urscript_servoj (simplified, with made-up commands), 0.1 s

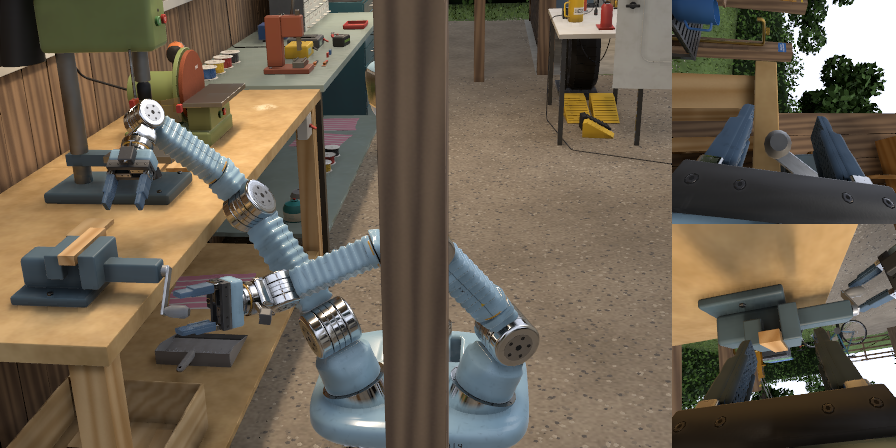R joints -33 -27 -45 43 -16 99 -40, 213 -607 1032, 79 1 -62, -1 100 0, 62. L joints -61 49 9 81 -142 43 34, 445 -412 894, 74 -66 13, -17 0 99, 62. Torso joints 235. Camera 1903 157 1636, -92 -17 -35, -16 99 -4
right: servoj([-0.5792, -0.4779, -0.7878, 0.7546, -0.2762, 1.7331, -0.6989])
right: rq_move(87)
left: servoj([-1.0599, 0.8585, 0.1590, 1.4178, -2.4766, 0.7567, 0.5942])
left: rq_move(86)
set_torso([0.235])

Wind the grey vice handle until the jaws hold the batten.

right: servoj([-0.5792, -0.4775, -0.7879, 0.7538, -0.2763, 1.7335, -0.6989])
left: servoj([-1.0093, 0.7337, 0.1702, 1.5952, -2.5399, 0.7803, 0.6639])
